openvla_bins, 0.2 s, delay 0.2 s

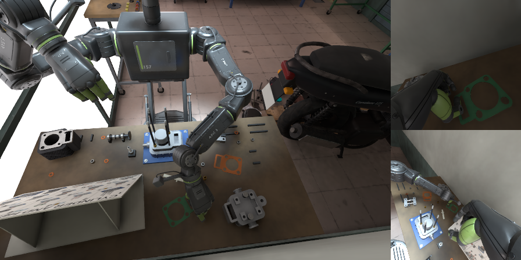R -234 -98 485, 16 41 90, 64 65 -41, 11, tips 15 28 124, 16 64 126, 6 43 74, -10 40 66, -21 39 59. L -2 281 645, -8 62 78, -53 -69 50, 7, tips 17 -31 106, 18 -62 108, 7 -44 74, -10 -40 66, -21 -39 59. Base. Camera 1498, 3 -55 -83

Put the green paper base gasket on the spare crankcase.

128 128 128 128 128 128 28 128 128 128 128 128 128 128 128 128 128 128 128 128 128 128 128 130 131 128 128 128 19 128 128 128 128 128 128 128 128 128 128 128 128 128 128 128 128 128 128
